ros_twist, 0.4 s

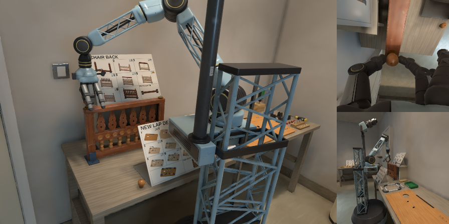R 431 572 1087, 0 0 -100, -96 -27 0, 28, tips 0 -28 175, 30 116 163, 0 23 177, -30 117 164. Base. Camera -725 641 1469, 85 -38 -35, -39 -92 6

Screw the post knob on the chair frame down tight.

twist: {linear: {x: -0.001, y: 0.000, z: -0.001}, angular: {x: 0.00, y: 0.00, z: -1.77}}
gripper: {position: 0.013}
thumb: {thumb_x: 0.000, thumb_y: 0.000, thumb_z: 0.000}
index: {index_x: 0.000, index_y: -0.023, index_z: 0.015}
middle: {middle_x: 0.000, middle_y: 0.000, middle_z: 0.000}
ring: {ring_x: 0.000, ring_y: -0.022, ring_z: 0.015}
cmd_vel: {linear: {x: 0.000, y: 0.000}, angular: {z: 0.000}}
